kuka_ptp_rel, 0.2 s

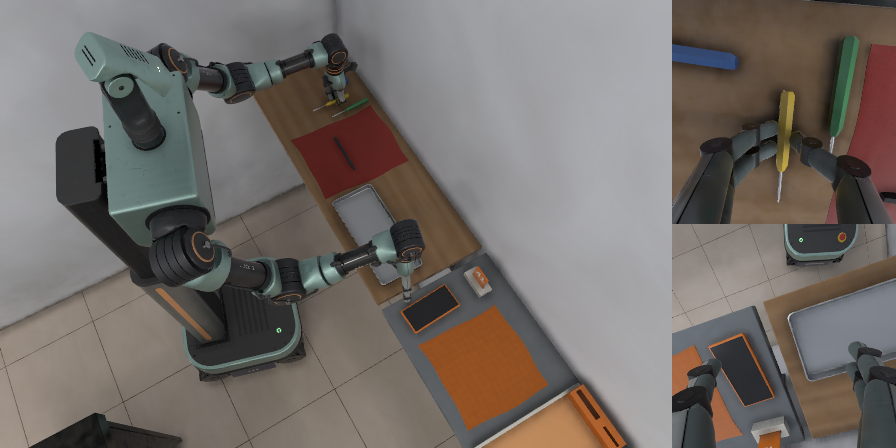R joints 27 0 87 0 -114 -90, 544 -236 117, 0 0 -100, 0 100 0, 126, tips 0 -75 146, 12 74 147, -12 74 147. L joints 24 26 64 23 -91 96, 527 451 17, 0 0 -100, 28 -96 0, 10, tips 0 14 146, 12 -13 147, -12 -14 147. Torso joints 826. Base. Camera 301 -688 1493, 7 42 -91, 97 -23 -3

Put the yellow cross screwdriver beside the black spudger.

L: GRIP(0.0)
L: SET_thumb({thumb_x 0.0, thumb_y -1.8, thumb_z -1.2})
L: SET_index({index_x 0.0, index_y 1.0, index_z -0.8})
L: SET_middle({middle_x 0.0, middle_y 2.3, middle_z -0.6})
